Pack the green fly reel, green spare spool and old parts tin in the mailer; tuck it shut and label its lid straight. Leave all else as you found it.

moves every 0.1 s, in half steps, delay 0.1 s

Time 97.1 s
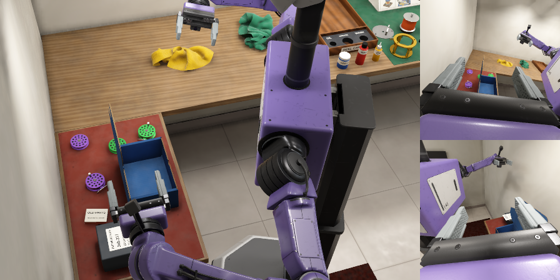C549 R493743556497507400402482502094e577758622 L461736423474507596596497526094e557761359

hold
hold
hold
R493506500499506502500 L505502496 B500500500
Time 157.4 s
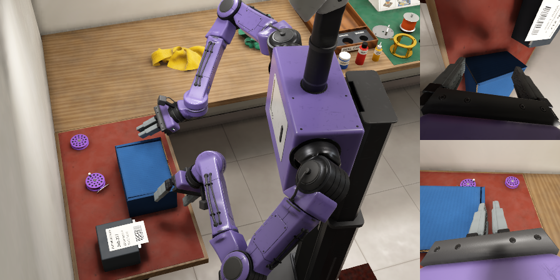C549 R446828539416552483467476591014e527758610 L474837476442582501420444480094e529794390

R488500478528486466500 L485506422486498545460
R490498478527484468500 L484504436485496543460
R492498479523482467500 L484504454485490543474
R492496479520480468500 L483502466483486542500e486528541
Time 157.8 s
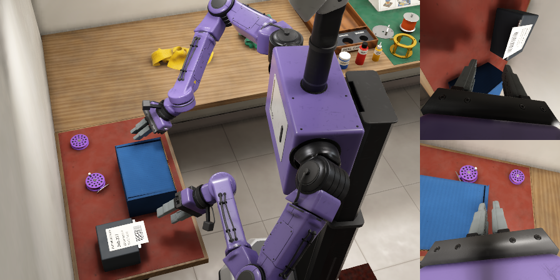C549 R443828536430570488454468583014e519752606 L471837462422562495439422485042e536791380

R494490475512476465500 L484502476483484542500e483536553
R496486472507472467486 L485500479483484542500
R499482468500468467500 L487500480485484540500
R499482468495466471500 L488500481484484537500
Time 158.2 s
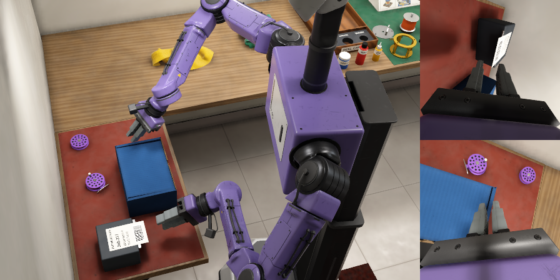C549 R441826532448584486437472572012e513745601 L468838458410540483462408489028e537795384

R495486471490464475500 L491500485488488530500
R494492472486464477500 L495500490492492521500
R492496476483464482500 L500500493495496511500
R491496480482466487500 L501502494
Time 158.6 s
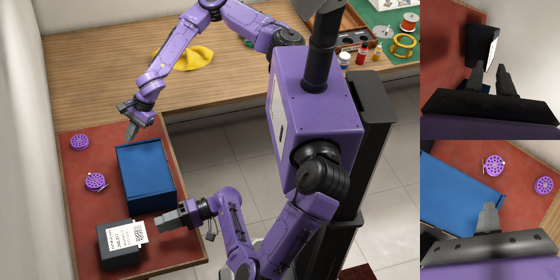C549 R439823527466590473419487558000e511742598 L466837455406520473481402494028e536799389

R493498484485472490500
R499500487488480493500
hold
R504500493
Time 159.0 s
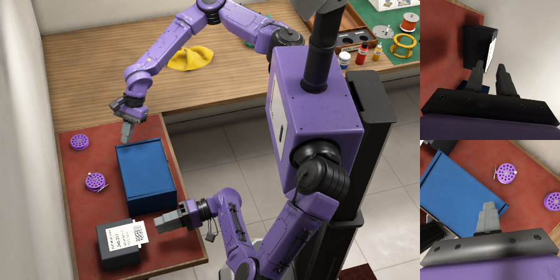C549 R437823525479589459410498543000e510745597 L465837455406518472483402495028e536799389

R505500496501498498500
hold
hold
hold
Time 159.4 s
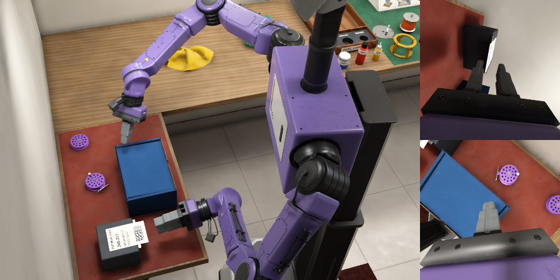C549 R437823524481588457409500541000e509745597 L465837455406518472483402495028e536799389

hold
hold
hold
R505502496 L502504497
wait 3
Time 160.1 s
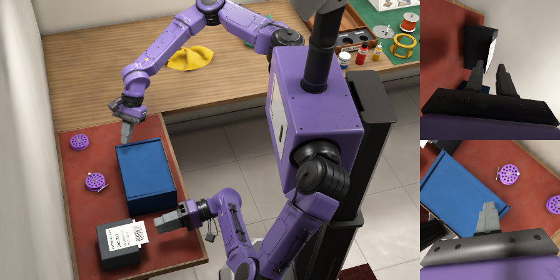C549 R437823524481589458409500541000e509745597 L465838455406518472483402495028e536799389

L496502495
L490504494
L478506491
L470508488
L462506486
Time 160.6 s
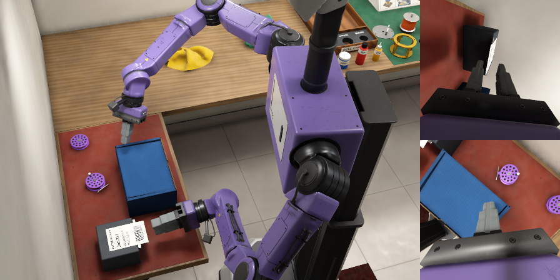C549 R437823524481589458409500541000e509745597 L463838454406518472483402495028e535799389

L462506486
L469506490502500501500
L479506492
L490504494
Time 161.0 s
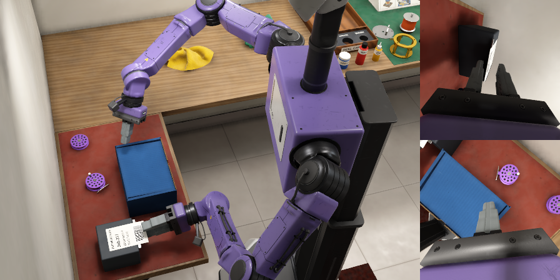C549 R437823524481589458409500541000e509745597 L456839452406518472483402495028e533797390

hold
hold
L502500497499500502472
hold
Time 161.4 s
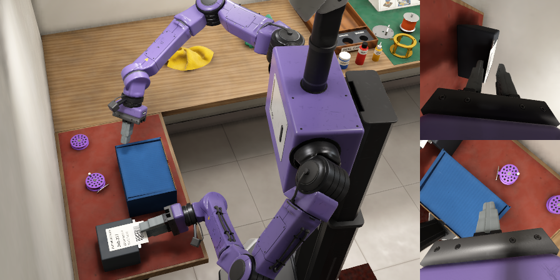C549 R437823524481589458409500541000e509745597 L455839452406518472483402495028e532797390

hold
L503502499500500500500
hold
L504496498
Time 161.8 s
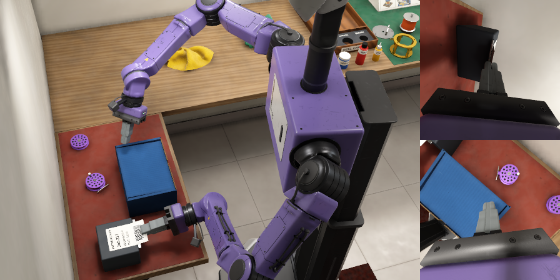C549 R437823524481589458409500541000e509745597 L455839452406517472484401495000e532797390

L506486499
L512466500
L518450502e491500511
L524434503
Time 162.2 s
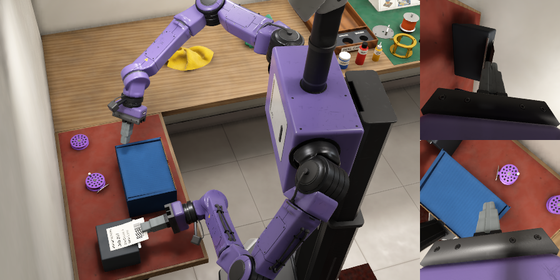C549 R437823524481589458409500541000e509745597 L456835452406517472483402495000e532796389

L524432503
R505500496 L522442502
L516458501
L510476499
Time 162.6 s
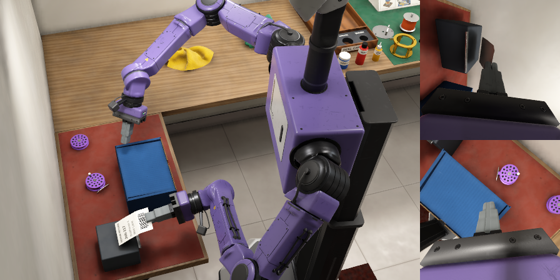C549 R437823524481589458409500541000e509745597 L459824453406518472483402495000e533794386

L506490499
hold
hold
hold
